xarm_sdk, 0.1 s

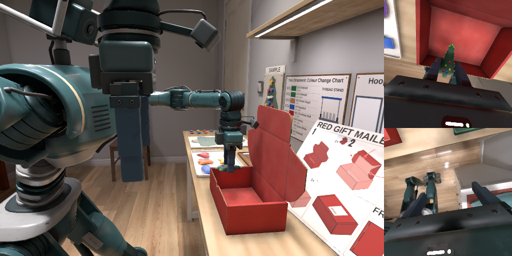R 257 -373 312, 0 0 -100, 0 -100 0, 110. L 492 -5 126, 0 2 -100, -4 -100 -2, 35. Base. Camera 290 -640 398, 13 97 -22, 99 -13 -1
right.set_servo_cartesian([257.5, -373.0, 311.8, 180.0, 0.0, 0.0])
right.set_gripper_position(850)
left.set_servo_cartesian([492.5, -4.6, 126.1, -179.1, 0.2, -2.2])
left.set_gripper_position(268)
base.move(0.0, 0.0, 0.0)

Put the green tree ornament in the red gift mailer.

right.set_servo_cartesian([257.4, -373.0, 311.3, 180.0, 0.0, 0.0])
left.set_servo_cartesian([492.2, -63.1, 130.1, -179.2, -0.2, -1.7])
left.set_gripper_position(238)
base.move(-0.1, 0.1, 0.0)
